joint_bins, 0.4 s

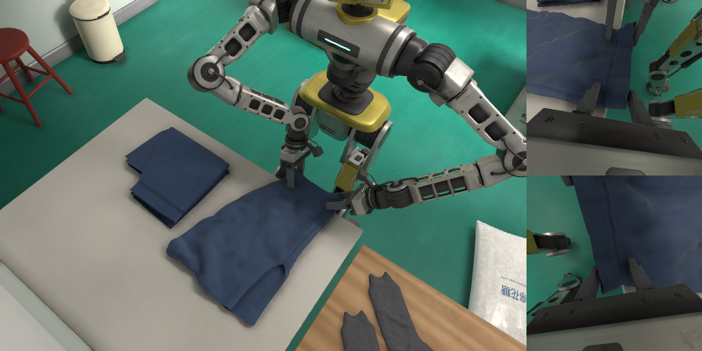R joints 77 8 -131 120 -153 62 46, 261 18 22, 29 27 -92, 95 1 30, 49. L joints -4 70 -50 119 -85 21 -91, 256 159 27, 20 -74 -64, -95 0 -30, 49. Torso joints 463. Base. Camera 888 342 1052, -46 -33 -82, -61 80 2

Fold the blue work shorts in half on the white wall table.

134 132 132 135 141 121 123 140 126 140 129 137 129 127 138 140 128 128 128 128
